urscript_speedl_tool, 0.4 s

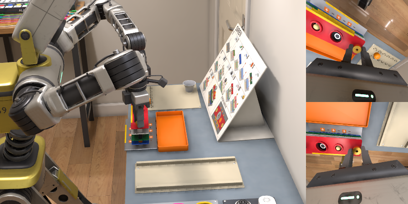R -83 813 1401, 0 100 0, 33 0 -95, 25. L -88 813 1571, 0 100 0, -33 0 95, 25. Base. Camera 912, -2 47 88, 100 5 0

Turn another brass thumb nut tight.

speedl(in_tool([0.000, -0.001, 0.000, -0.01, -0.01, 2.24]), a=5) # right
rq_move(215) # right
speedl(in_tool([0.001, 0.001, 0.000, 0.00, -0.01, 2.23]), a=5) # left
rq_move(213) # left
set_base([0.000, 0.000, 0.000])
